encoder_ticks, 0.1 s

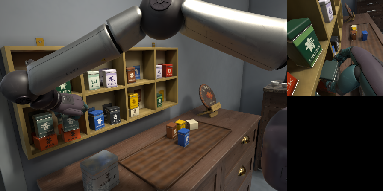R joints -30 71 23 46 102 -88 -2, 703 260 1055, 72 -14 -68, -19 -98 0, 47, tips 15 15 124, 23 77 125, 6 77 125, -10 43 56, -22 42 51. Torso joints 797. Base. Camera 99 472 1241, 70 -68 -22, -70 -71 -4
1709,2855,2306,2572,3211,1041,2026,47,15,15,124,23,77,125,6,77,125,-10,43,56,-22,42,51,797,0,0,2048

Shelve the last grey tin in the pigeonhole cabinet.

1711,2897,2301,2489,3203,1050,1980,33,17,31,122,23,69,124,6,69,124,-11,42,56,-21,42,51,797,0,0,2048
